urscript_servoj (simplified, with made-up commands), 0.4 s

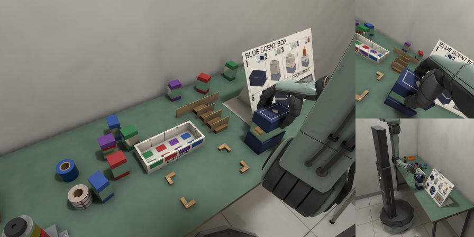R joints 89 -11 111 44 -94 -68, 239 -288 142, 13 11 -99, 97 -22 10, 67, tips 19 11 149, 27 98 150, 5 98 150, -16 98 146. Torso joints 820. Base. Camera 85 312 631, 51 -51 -70, -70 -72 2
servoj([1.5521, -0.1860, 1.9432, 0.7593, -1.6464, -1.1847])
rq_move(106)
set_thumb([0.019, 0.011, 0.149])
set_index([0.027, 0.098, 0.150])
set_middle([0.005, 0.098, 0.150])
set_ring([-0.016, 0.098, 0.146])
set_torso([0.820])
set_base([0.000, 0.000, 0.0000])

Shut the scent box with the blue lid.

servoj([1.6009, -0.2255, 1.9301, 0.8159, -1.5994, -1.2886])
rq_move(139)
set_thumb([0.019, 0.022, 0.148])
set_index([0.027, 0.091, 0.150])
set_middle([0.005, 0.096, 0.150])
set_ring([-0.016, 0.096, 0.146])
